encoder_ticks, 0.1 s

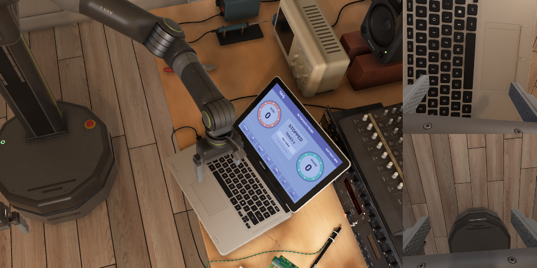R joints 56 -18 62 -6 -115 24, 599 29 161, 0 0 -100, 0 -100 0, 110. L joints 17 53 70 55 -82 2, 517 583 62, 22 -3 -97, 23 -97 8, 109. Torso joints 691. Camera 998 396 1124, -49 14 -86, 25 97 1
2681,1838,2752,1984,739,2324,110,2246,2653,2839,2672,1118,2069,109,691

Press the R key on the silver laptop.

2680,1838,2752,1984,739,2324,110,2259,2646,2831,2659,1099,2078,109,691
